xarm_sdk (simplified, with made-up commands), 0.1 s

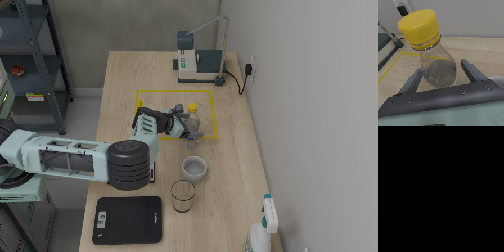R 777 141 109, 78 36 -52, 42 -91 0, 95. Camera 661 -760 1107, 7 67 -74, 100 -6 5
arm.set_servo_cartesian([776.8, 140.9, 108.7, 179.8, -59.0, 25.2])
arm.set_gripper_position(736)

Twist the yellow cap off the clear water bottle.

arm.set_servo_cartesian([758.1, 132.2, 140.8, 179.8, -59.0, 25.2])
